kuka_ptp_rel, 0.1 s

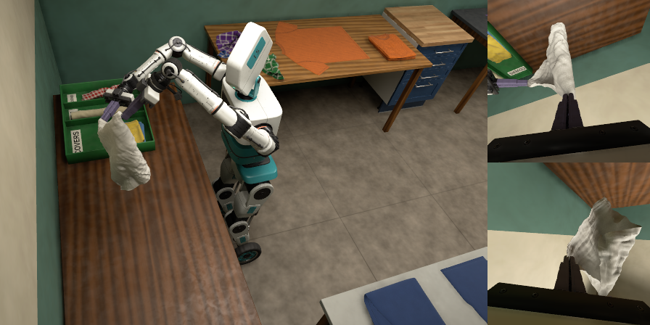R joints 114 38 -126 80 49 24 64, 692 -68 415, 58 81 -7, -81 58 9, 2. L joints 141 18 -104 53 108 -85 21, 614 154 620, 65 -6 -76, 20 98 9, 2. Torso joints 396. Base. Camera 686 1254 1606, -31 -59 -74, -93 34 12

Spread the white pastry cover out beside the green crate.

R: PTP_REL {A1 3.39, A2 -1.09, A3 -3.36, A4 0.02, A5 -2.58, A6 -0.35, A7 2.27}
R: GRIP(0.0)
L: PTP_REL {A1 -0.44, A2 0.53, A3 -0.02, A4 1.43, A5 -0.95, A6 1.09, A7 -2.17}
L: GRIP(0.9)
